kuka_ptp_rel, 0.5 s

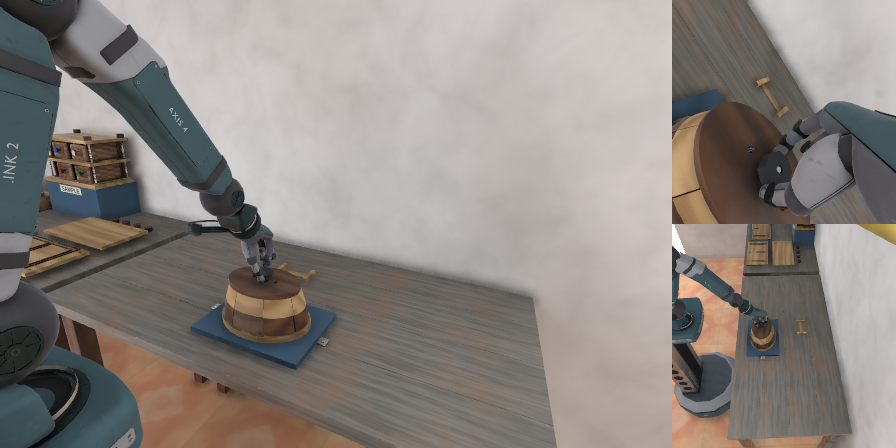R joints 5 10 133 -1 -16, 514 -36 141, 3 -17 -99, 99 13 1, 17, tips 14 25 124, 22 70 125, 7 44 64. Torso joints 596. Base. Camera -89 -431 514, 88 33 -34, 36 -93 3

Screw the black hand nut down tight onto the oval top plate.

PTP_REL {A1 1.47, A2 0.05, A3 0.03, A4 0.58, A5 16.78}
GRIP(2.8)
SET_thumb({thumb_x 2.6, thumb_y -0.3, thumb_z 0.8})
SET_index({index_x -0.3, index_y -0.3, index_z 0.7})
SET_middle({middle_x 0.0, middle_y 1.0, middle_z -0.5})
